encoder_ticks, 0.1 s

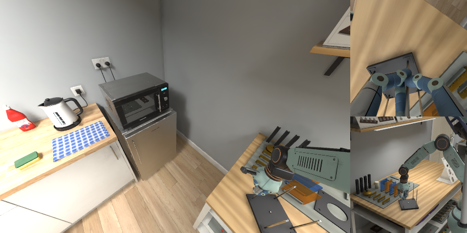R joints -23 26 107 -3 42 26, 438 182 118, 1 0 -100, 100 -2 1, 4, tips 0 -3 145, -9 5 140, -12 -11 145. Torso joints 312. Base. Head 49 40. Camera 25 274 715, 51 58 -64, 75 -66 0
1791,2349,3268,2011,2521,2346,4,0,-3,145,-9,5,140,-12,-11,145,312,0,0,2048,2602,2497

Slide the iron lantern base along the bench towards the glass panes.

1790,2317,3250,2014,2570,2344,17,0,-17,146,13,15,146,-18,2,146,312,0,0,2048,2601,2498
